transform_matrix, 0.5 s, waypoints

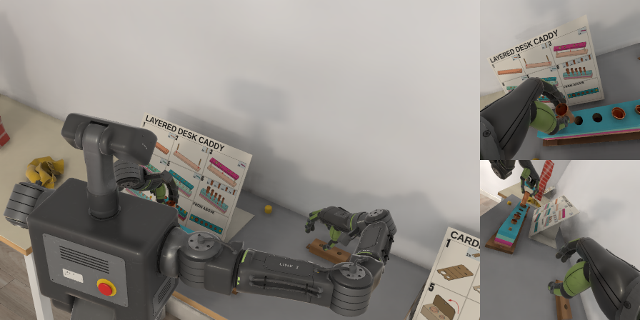R 439 -399 174, 12 33 -94, 46 81 35, 50, tips 15 14 125, 24 80 126, 7 79 126, -10 40 66, -21 39 59. L 398 34 177, 10 -26 -96, -99 -6 -9, 22, tips 15 -27 124, 24 -64 125, 6 -64 125, -10 -42 56, -22 -42 51. Base. Camera -853 -616 1300, 78 28 -57, 36 -93 4
right matrix: -0.878 0.464 0.119 0.439 0.476 0.814 0.332 -0.399 0.057 0.349 -0.936 0.174; gripper: 0.050; thumb: 0.015 0.014 0.125; index: 0.024 0.080 0.126; middle: 0.007 0.079 0.126; ring: -0.010 0.040 0.066; little: -0.021 0.039 0.059
left matrix: 0.033 -0.994 0.100 0.398 -0.963 -0.058 -0.262 0.034 0.267 -0.088 -0.960 0.177; gripper: 0.022; thumb: 0.015 -0.027 0.124; index: 0.024 -0.064 0.125; middle: 0.006 -0.064 0.125; ring: -0.010 -0.042 0.056; little: -0.022 -0.042 0.051
base: 0.000 0.000 0.000

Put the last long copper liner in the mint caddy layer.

right matrix: -0.878 0.464 0.120 0.438 0.476 0.814 0.332 -0.398 0.056 0.348 -0.936 0.174; middle: 0.007 0.080 0.125; little: -0.021 0.040 0.059
left matrix: -0.022 -0.997 0.076 0.396 -0.962 0.000 -0.273 0.013 0.272 -0.079 -0.959 0.162; gripper: 0.007; thumb: 0.016 -0.039 0.121; index: 0.023 -0.058 0.123; middle: 0.006 -0.058 0.123; ring: -0.010 -0.042 0.057
